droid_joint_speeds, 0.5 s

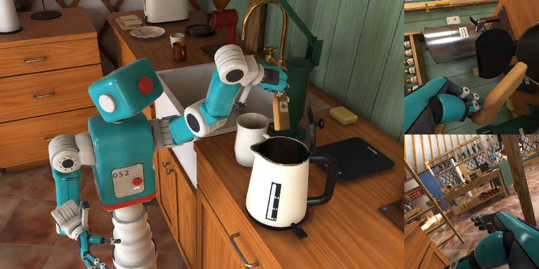R joints 5 7 6 145 30 -64 75, 351 -99 25, 52 83 -19, 84 -54 -4, 63, tips 10 -8 81, 14 69 82, 3 70 83, -8 70 80, -19 69 68. L joints 129 11 -15 35 -63 -117 -26, 303 326 332, -51 50 -70, -59 -80 -14, 0, tips 8 -29 82, 15 -33 83, 0 -35 85, -9 -29 81, -18 -30 72. Torso joints 293. Camera 948 -125 721, -77 32 -55, 38 93 0

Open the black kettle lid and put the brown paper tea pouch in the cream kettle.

[0.01, 0.00, 0.00, 0.00, 0.00, -0.01, 0.00, 0.00, 0.000, 0.000, 0.000, 0.000, 0.000, 0.000, 0.000, 0.000, 0.000, 0.000, 0.000, 0.000, 0.000, 0.000, 0.000, -0.37, -0.13, 0.33, 0.50, -0.44, 0.04, -0.27, 1.00, 0.000, 0.000, 0.000, 0.000, 0.000, 0.000, 0.000, 0.000, 0.000, 0.000, 0.000, 0.000, 0.000, 0.000, 0.000, -0.001]
